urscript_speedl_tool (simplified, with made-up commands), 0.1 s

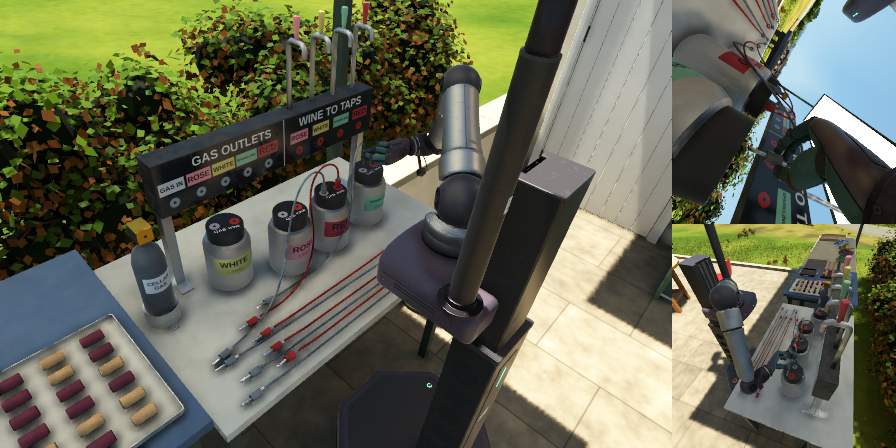R 136 722 1286, -94 10 34, -34 -5 -94, 9, tips 14 33 124, 25 58 125, 7 56 125, -11 43 56, -22 42 51. Base. Camera 993, 3 62 78, 100 -5 0

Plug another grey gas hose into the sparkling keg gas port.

speedl(in_tool([0.035, 0.002, 0.010, 0.00, -0.03, 0.09]), a=5)
rq_move(255)
set_thumb([0.000, 0.000, 0.000])
set_index([0.000, 0.000, 0.000])
set_middle([0.000, 0.000, 0.000])
set_ring([0.000, 0.000, 0.000])
set_little([0.000, 0.000, 0.000])
set_base([0.000, 0.000, 0.00])
